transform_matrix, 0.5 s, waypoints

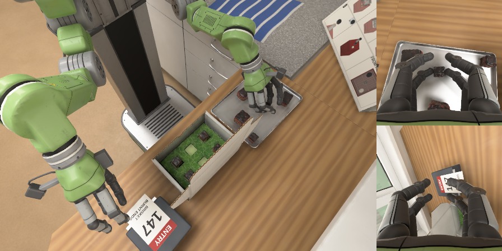R 520 -394 188, 59 -16 -79, -76 21 -61, 32, tips 18 -24 146, 18 24 147, -18 24 147, -18 -24 147. L 569 125 39, 64 8 -77, 12 -99 0, 22, tips 18 19 147, 18 -19 147, -18 -20 147, -18 20 146. Base. Camera 653 -288 652, -33 26 -91, 69 72 -4
right matrix: -0.262 -0.763 0.591 0.520 -0.965 0.207 -0.160 -0.394 -0.001 -0.613 -0.790 0.188; gripper: 0.032; thumb: 0.018 -0.024 0.146; index: 0.018 0.024 0.147; middle: -0.018 0.024 0.147; ring: -0.018 -0.024 0.147
left matrix: 0.761 0.116 0.639 0.569 0.086 -0.993 0.078 0.125 0.643 -0.004 -0.765 0.039; gripper: 0.022; thumb: 0.018 0.019 0.147; index: 0.018 -0.019 0.147; middle: -0.018 -0.020 0.147; ring: -0.018 0.020 0.146
base: 0.000 0.000 0.000

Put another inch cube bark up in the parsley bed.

right matrix: -0.262 -0.762 0.592 0.520 -0.965 0.208 -0.159 -0.394 -0.001 -0.613 -0.790 0.188; thumb: 0.018 -0.024 0.147
left matrix: 0.760 0.116 0.639 0.567 0.086 -0.993 0.078 0.119 0.644 -0.004 -0.765 0.073; gripper: 0.007; thumb: 0.018 0.012 0.145; index: 0.018 -0.011 0.145; middle: -0.018 -0.012 0.144; ring: -0.018 0.012 0.144
